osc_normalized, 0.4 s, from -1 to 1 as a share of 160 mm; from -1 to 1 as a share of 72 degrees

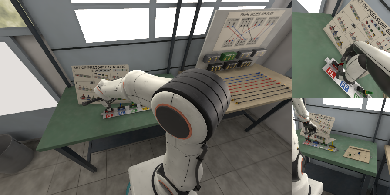R 564 249 917, 0 0 -100, 98 20 0, 6, tips 24 47 154, 25 87 157, 9 62 105, -14 57 94, -30 56 84. Base. Camera 19 133 1492, 68 -21 -70, -30 -95 0

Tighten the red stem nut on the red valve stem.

[0.008, -0.001, 0.002, -0.005, -0.003, 0.198, 0.91, 0.000, 0.000, 0.000, 0.000, 0.000, 0.000, 0.000, 0.000, 0.000, 0.000, 0.000, 0.000, 0.000, 0.000, 0.000, 0.000, 0.000, 0.000]
